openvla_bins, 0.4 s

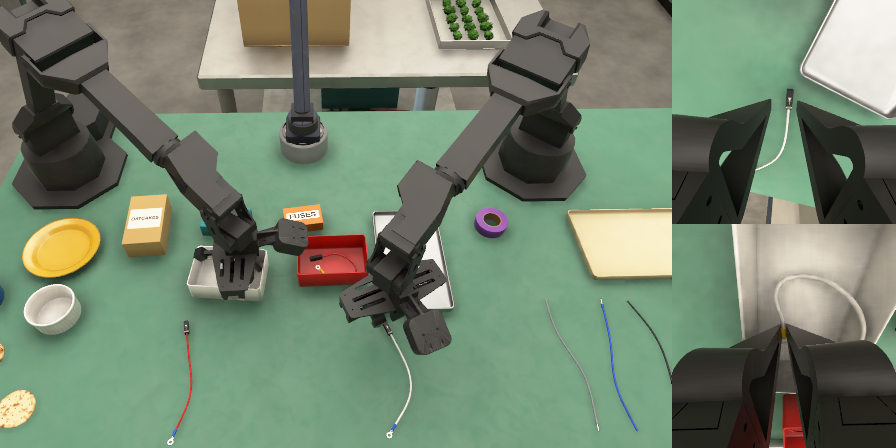R -157 99 839, -1 61 79, -9 -79 61, 3. L 78 149 775, -1 62 78, 92 -31 26, 23. Camera 736, 1 -62 -78

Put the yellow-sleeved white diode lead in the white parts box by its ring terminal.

108 126 126 132 147 160 0 128 128 128 128 128 128 89
